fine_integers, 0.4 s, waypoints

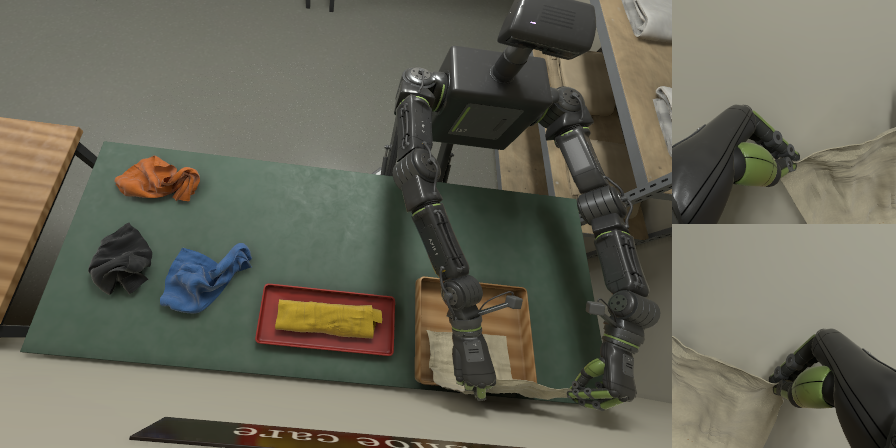R 817 -60 246, 50 33 -80, 85 -1 53, 0, tips 13 43 125, 24 49 125, 6 52 126, -10 43 56, -22 42 51. L 817 148 262, 51 -36 -78, -84 0 -55, 0, tips 15 -42 125, 24 -46 124, 6 -50 127, -10 -43 56, -22 -42 51. Base. Camera 752 -448 1005, -34 5 -94, -9 99 8
81741,-6041,24636,19179,20935,9217,0,1348,4303,12476,2385,4886,12529,569,5198,12556,-975,4265,5600,-2172,4150,5072,81743,14844,26246,-18859,21153,-9610,0,1531,-4153,12464,2434,-4647,12448,604,-4987,12656,-976,-4253,5575,-2187,-4158,5100,0,0,0

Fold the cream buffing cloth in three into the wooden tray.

81903,-6073,24378,19187,20905,9246,48,2041,8399,10058,1753,2914,11463,436,3178,11282,-986,4288,5592,-2135,4153,5065,81897,14847,26017,-18825,21128,-9627,21,2078,-8198,10069,1630,-2918,11532,338,-2927,11246,-965,-4094,5718,-2128,-4106,5139,27,-99,-2
